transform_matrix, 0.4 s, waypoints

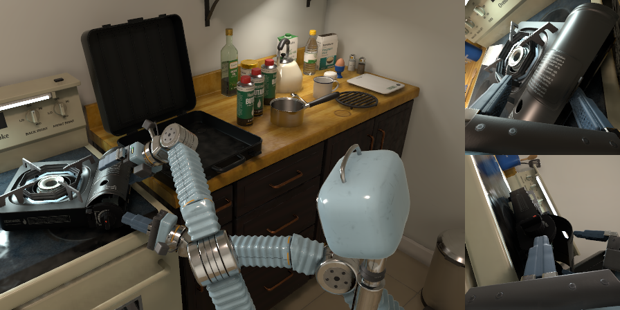R 233 555 961, 22 95 21, 12 -24 96, 0. L 346 608 1030, 15 82 -55, 47 -55 -69, 94. Camera -648 212 1666, 87 7 -49, 8 -100 0
right matrix: -0.968 0.125 0.219 0.233 0.185 -0.244 0.952 0.555 0.172 0.962 0.213 0.961; gripper: 0.000
left matrix: 0.868 0.471 0.154 0.346 0.151 -0.548 0.823 0.608 0.472 -0.691 -0.547 1.030; gripper: 0.094

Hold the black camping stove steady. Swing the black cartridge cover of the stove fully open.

right matrix: -0.968 0.125 0.220 0.234 0.185 -0.243 0.952 0.556 0.172 0.962 0.212 0.960; gripper: 0.001
left matrix: 0.878 0.413 0.241 0.337 0.015 -0.529 0.849 0.631 0.478 -0.742 -0.471 1.083
